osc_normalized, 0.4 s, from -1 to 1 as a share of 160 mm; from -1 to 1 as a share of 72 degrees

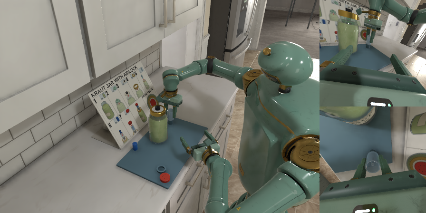R 436 -337 983, 0 0 -100, 86 -50 0, 35. L 339 -121 1011, 34 -94 0, -94 -34 0, 110. Base. Camera 493 724 1730, 0 -84 -55, -100 1 -2

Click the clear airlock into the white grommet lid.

[0.002, 0.012, 0.328, 0.000, 0.000, 0.000, 0.58, 0.000, 0.000, 0.000, 0.000, 0.000, 0.000, -1.00, 0.000, 0.000, 0.000]
